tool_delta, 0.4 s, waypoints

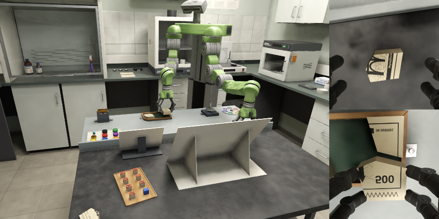R 21 573 1438, 0 100 0, 97 0 25, 55, tips 18 -37 146, 18 34 146, -18 34 147, -18 -31 146. L 473 580 1150, 0 100 0, 100 0 10, 103, tips 18 60 147, 18 -60 146, -18 -59 146, -18 60 146. Base. Camera 637, 1 37 93, 100 -2 0

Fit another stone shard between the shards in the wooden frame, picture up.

R502501502500500500485t500514497i500479495m500480495r500520494 L499500502500500500491t500495500i500506500m500506500r500494500 B500500500
